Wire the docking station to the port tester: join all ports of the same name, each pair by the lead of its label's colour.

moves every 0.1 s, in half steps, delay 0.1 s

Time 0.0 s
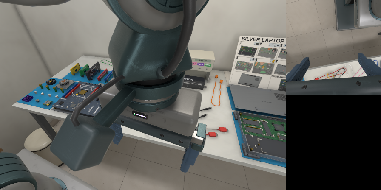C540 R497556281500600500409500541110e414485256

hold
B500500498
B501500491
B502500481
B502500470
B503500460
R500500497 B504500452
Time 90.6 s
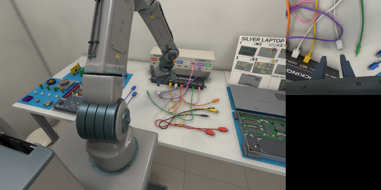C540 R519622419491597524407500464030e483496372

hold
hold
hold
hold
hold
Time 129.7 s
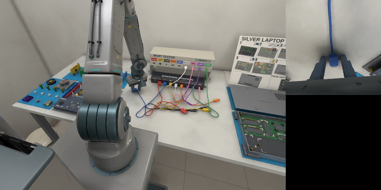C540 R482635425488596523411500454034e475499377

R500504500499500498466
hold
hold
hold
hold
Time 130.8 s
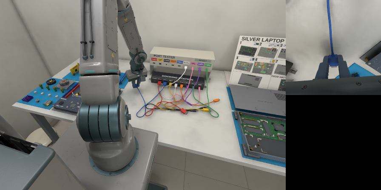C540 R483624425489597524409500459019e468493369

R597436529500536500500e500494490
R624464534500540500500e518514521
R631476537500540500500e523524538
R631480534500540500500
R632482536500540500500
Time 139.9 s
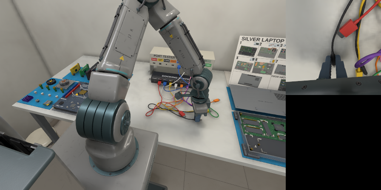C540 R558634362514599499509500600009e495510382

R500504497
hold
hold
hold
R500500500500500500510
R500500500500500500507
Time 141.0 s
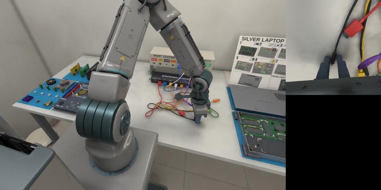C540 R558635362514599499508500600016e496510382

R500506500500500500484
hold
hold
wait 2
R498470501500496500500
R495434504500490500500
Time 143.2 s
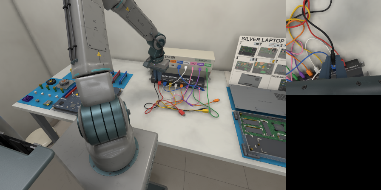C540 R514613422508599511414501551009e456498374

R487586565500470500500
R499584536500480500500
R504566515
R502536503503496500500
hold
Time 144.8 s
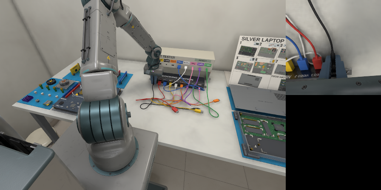C540 R512632440504599513404500529009e462514389

R505500516
R505500516
R507500520
R507500522e496512508
R506500518
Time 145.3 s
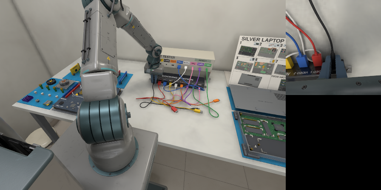C540 R512632441504599512404500529009e462515390

hold
hold
R503500508
R500500500
R500500497
hold
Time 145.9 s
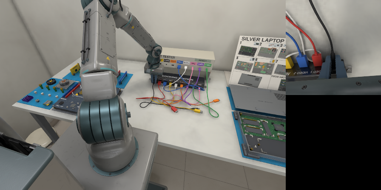C540 R512632441504599513404500529009e461515390

R499500498
hold
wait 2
R500500500500500500510
R500500500500500500507
R501498502
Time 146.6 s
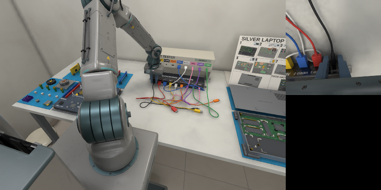C540 R512632441505599514404500529019e461515390

R500496500
R500484500
R502472496500504500518
R510460477500518500500
R519458453502538499500
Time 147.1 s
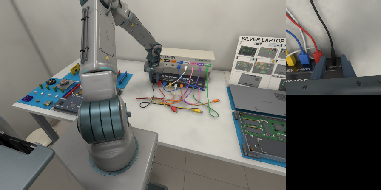C540 R512628441505599514405500531034e461513389

R528468434503560498500
R532482426503576498500e468488484
R531494429503582498500e462502493
R528498434503582498500e460512500
R526500435502582496500
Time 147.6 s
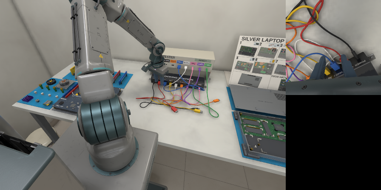C540 R519623424514598511438500578034e455508384

R526500438502582496500
R524500439502584496500
R524500439499584496500
R523500438499584496500e465546524
R523500438499582496500e472548526
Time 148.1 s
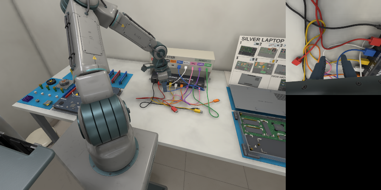C540 R525623409521598499506500600034e446514386

R523500435499582496500e485546526
R525500431498582497500e495544526
R527502422498584497500e509544528
R527504420498580497500e520542530
R524514429498562497500
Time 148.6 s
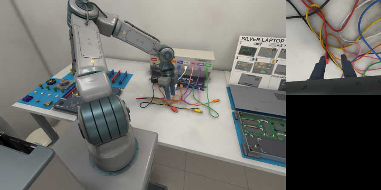C540 R531623391517597483571500571034e443525393

R518524444497540500500
R510520467499520498500
hold
R500500500500500500500
hold
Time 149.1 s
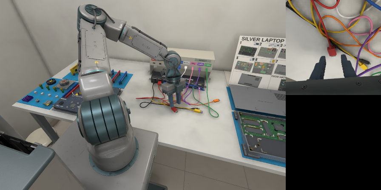C540 R535626381514597478586500550034e448530397

hold
R499514498500486500494
R494528499500476500500
R494536499498480501500
R497532500500492500497
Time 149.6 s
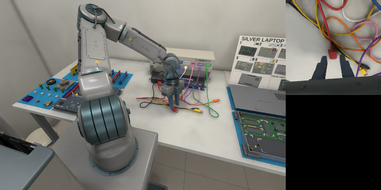C540 R534630381515597479581500559028e448530397

R494520495500498500500
R489508488
R483500488
R484500489
R491504494
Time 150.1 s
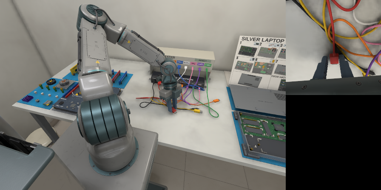C540 R531633379515597479579500561025e448531397

R498510497
R502510499
R503508500
hold
R500502500
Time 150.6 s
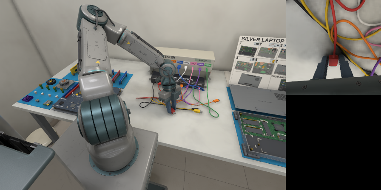C540 R531635379515597479579500561025e448531397

hold
R500502500500500500475
hold
hold
hold
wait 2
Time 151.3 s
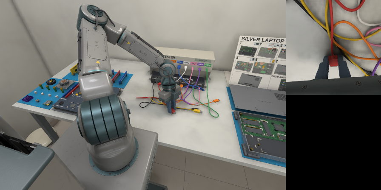C540 R531635379515597479579500561019e448531397

R501464502500490500500e485480486
R501426504500476500500e470452467
R496390518500452500500e459422443
R492386536500432500500e459412429
R486410571500418500500
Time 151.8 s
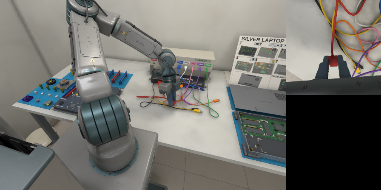C540 R531623380519597482568500573019e444522391

R478446597500414500500
R472472612499414498500
R470484613500414500500
R469486609500412500500e516466475
R471486607500412500500
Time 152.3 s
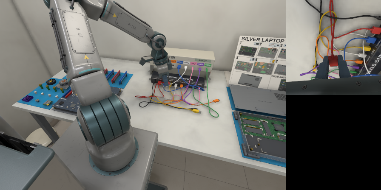C540 R524608406526597501494501600019e439507378

R468488610500414500500
R466486611501414502500
R464486615501414502500
R462486619501414502500e545500513
R461496625500420500500
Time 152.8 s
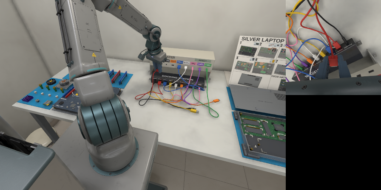C540 R516605434518597518427501568019e448501375

R466508621500430500500
R478526594501452502500
R491538557501472502500
R498530524
R500512507
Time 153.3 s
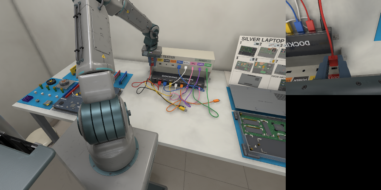C540 R510610457508597524404500529019e457508384

hold
R502500499500500500500
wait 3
R504500502
R506500505
R506500508
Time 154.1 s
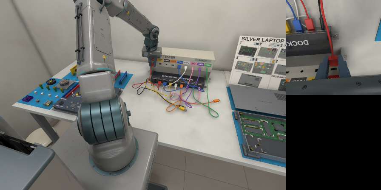C540 R511610457508597524404500529019e458509385

R504500509
R504500512
R504500512
R504500512
R505500516
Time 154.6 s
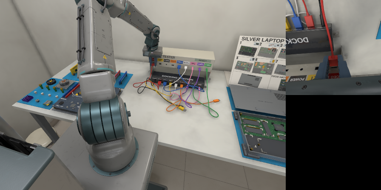C540 R512610459508597524404500529019e458511387

R506500521
R506500525
R509500528
R510500533
R501504504500500500500
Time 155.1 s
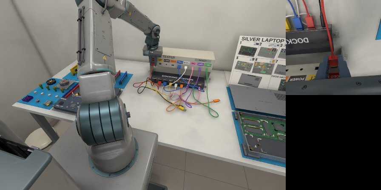C540 R512610459507598521404500529019e459512388

hold
hold
hold
R502500506
hold
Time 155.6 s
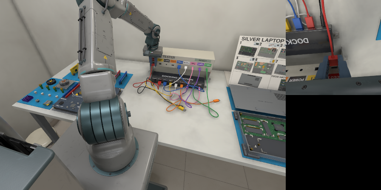C540 R512611459506598520404500529019e459512388

R501500504
R500498500
R499498498
hold
hold
hold
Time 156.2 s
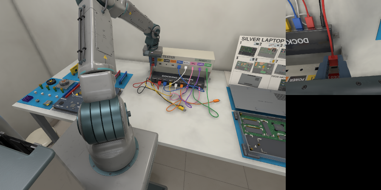C540 R512610459507598521404500529019e459511387

R499498498508500497500
R500496497514502495500
hold
hold
hold
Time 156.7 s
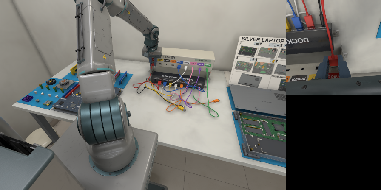C540 R511610459509596527404501530019e458509385

hold
hold
hold
hold
R501500502
R501500504
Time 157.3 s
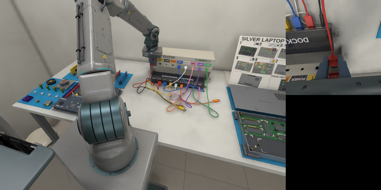C540 R512610459509596527404501530019e458509385

R501500504
R501500504
R502500506
hold
hold
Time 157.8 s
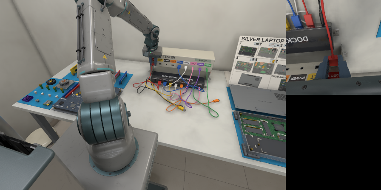C540 R512610460509596526404501530019e458509385

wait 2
R502500506
hold
R504502505
R502500506
hold
R500500507
R500500507503500500500
hold
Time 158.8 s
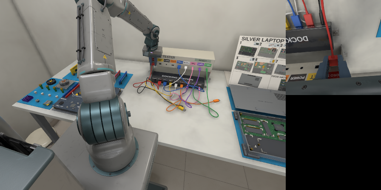C540 R512610460509596526404501529019e459510386

hold
hold
R503500508500500500500
hold
R503500510499500498500
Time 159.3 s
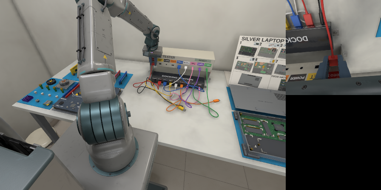C540 R512610460508596526404500530019e459510386

hold
R504500512500500500500
hold
R504500515500500500500
R504500515500500500500
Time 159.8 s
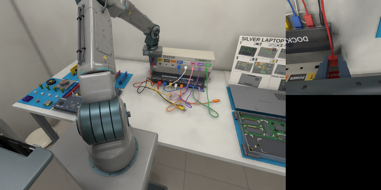C540 R512610460508597524405500530019e459511387

R504500515500500500500
R504502515500500500500
R504502515500500500500
R504502515500500500500
R504502515498500501500
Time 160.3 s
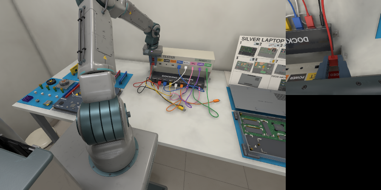C540 R512609460507598520405500530019e459512388

hold
R504502512500502500500
R504502512500502500500
R505502514497500500500
hold
